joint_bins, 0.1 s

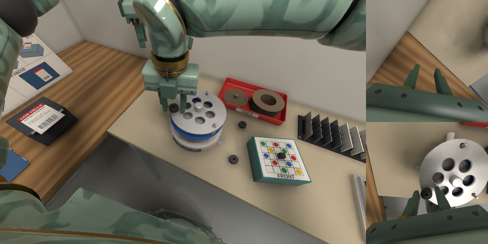R joints 125 -7 -97 87 -100 99 52, 426 116 127, -1 1 -100, 16 -99 -1, 37. L joints 122 34 -100 55 142 -119 -8, 661 316 167, 1 0 -100, -93 -36 0, 37. Torso joints 187. Base. Head 17 56. Camera 205 21 407, 54 17 -83, 30 -95 0

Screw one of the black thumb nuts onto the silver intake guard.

130 128 126 128 131 127 83 86 128 128 128 128 128 128 128 85 128 128 128 128 128 128
